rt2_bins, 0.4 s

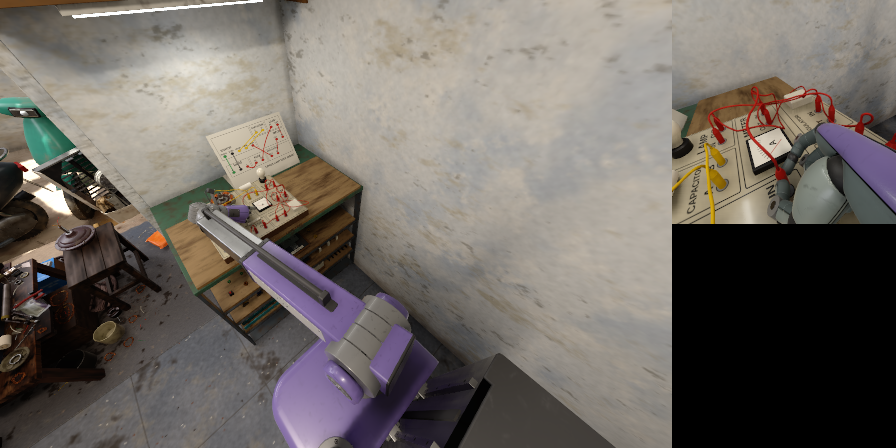R 829 -58 927, 60 -40 -69, -64 -76 -12, 0, tips 18 37 104, 21 57 103, 7 33 70, -8 29 64, -17 31 56. Base. Head -42 50. Camera 14 120 1673, 48 -43 -76, -67 -74 0

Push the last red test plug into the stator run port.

0 129 128 137 128 128 128 255 128 128 128 128 128 128 128 128 128 128 128 128 128 128 128 128 128 128 128 128
